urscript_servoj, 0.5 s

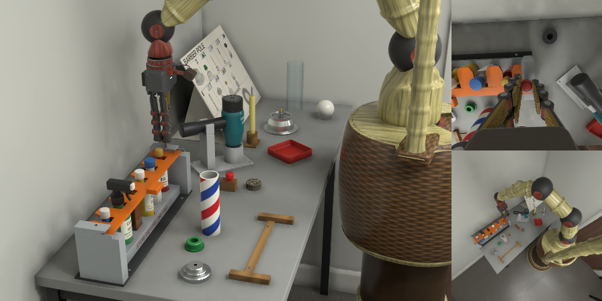R joints -28 23 30 77 1 49 17, 594 302 176, 0 1 -100, 17 -98 -1, 20. Torso joints 255. Camera -294 1675 874, 42 -81 -42, -89 -45 -2
servoj([-0.4871, 0.3999, 0.5296, 1.3439, 0.0099, 0.8632, 0.3054])
rq_move(217)
set_torso([0.255])

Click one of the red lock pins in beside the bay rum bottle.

servoj([-0.4872, 0.4202, 0.5383, 1.3376, 0.0079, 0.8422, 0.3067])
rq_move(254)
